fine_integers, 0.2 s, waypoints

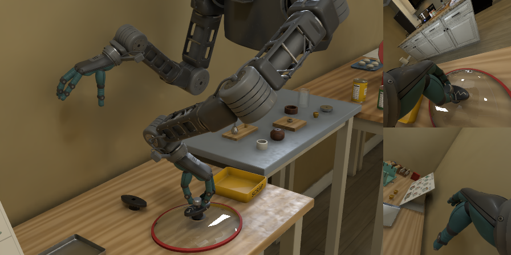R 522 -172 1144, 34 -1 -94, 94 0 34, 96, tips 15 -12 123, 21 106 124, 4 106 125, -13 107 122. L 305 93 883, 1 0 -100, 78 -62 0, 17, tips 14 -29 124, 21 -64 125, 4 -59 125, -12 -56 122. Base. Camera 995 1214 1622, -48 -80 -37, -86 52 0
52237,-17235,114419,20328,20253,3426,9600,1495,-1203,12306,2111,10564,12424,395,10632,12533,-1255,10668,12163,30505,9295,88278,28282,13635,99,1748,1440,-2908,12407,2077,-6374,12500,381,-5940,12520,-1244,-5637,12183,0,0,0

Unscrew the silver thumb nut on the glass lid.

52299,-17179,114411,20383,20295,3391,9600,1492,-1201,12307,2112,10562,12425,393,10631,12533,-1256,10666,12164,30517,9455,88328,19471,24559,83,307,1726,-4653,11854,2005,-5379,12206,394,-5257,12219,-1245,-5629,12185,-43,-24,1
